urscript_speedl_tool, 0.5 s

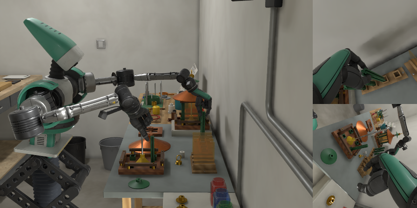R -46 458 1398, 46 89 4, -9 0 100, 23, tips 15 21 124, 15 73 125, 7 43 74, -10 40 66, -21 39 60. L 234 508 1892, 0 100 0, -100 0 -5, 4, tips 15 -33 124, 16 -59 125, 7 -44 68, -10 -41 60, -21 -41 54. Base. Camera 700, 0 23 97, 100 1 0

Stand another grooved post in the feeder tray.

speedl(in_tool([0.000, 0.000, 0.000, 0.00, 0.00, 0.00]), a=5) # right
rq_move(193) # right
set_thumb([0.000, 0.000, 0.000]) # right
set_index([0.000, 0.000, 0.000]) # right
set_middle([0.000, 0.000, 0.000]) # right
set_ring([0.000, 0.000, 0.000]) # right
set_little([0.000, 0.000, 0.000]) # right
speedl(in_tool([0.086, 0.149, -0.045, 0.01, 0.00, 0.05]), a=5) # left
rq_move(254) # left
set_thumb([0.000, 0.000, 0.000]) # left
set_index([0.000, 0.000, 0.000]) # left
set_middle([0.000, 0.000, -0.006]) # left
set_ring([0.000, -0.002, -0.005]) # left
set_little([-0.001, -0.002, -0.005]) # left
set_base([0.000, 0.000, 0.000])
